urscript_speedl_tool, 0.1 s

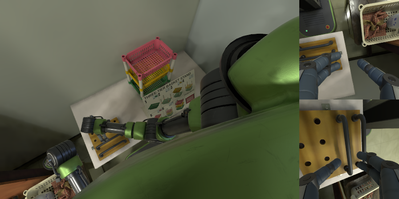R -294 897 142, 18 92 -34, 47 -38 -79, 32, tips 0 -25 145, 12 24 147, -12 24 147. L -408 751 -8, -8 100 -5, -96 -9 -28, 33, tips 0 25 145, 12 -24 146, -12 -25 146. Base. Camera 1029, 0 91 41, 100 0 0

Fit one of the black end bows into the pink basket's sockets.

speedl(in_tool([0.000, 0.000, 0.000, 0.00, 0.00, 0.00]), a=5) # right
rq_move(191) # right
set_thumb([0.000, 0.000, 0.000]) # right
set_index([0.000, 0.000, 0.000]) # right
set_middle([0.000, 0.000, 0.000]) # right
speedl(in_tool([0.000, 0.000, 0.000, 0.00, 0.00, 0.00]), a=5) # left
rq_move(189) # left
set_thumb([0.000, 0.000, 0.000]) # left
set_index([0.000, 0.000, 0.000]) # left
set_middle([0.000, 0.000, 0.000]) # left
set_base([0.000, 0.000, 0.00])
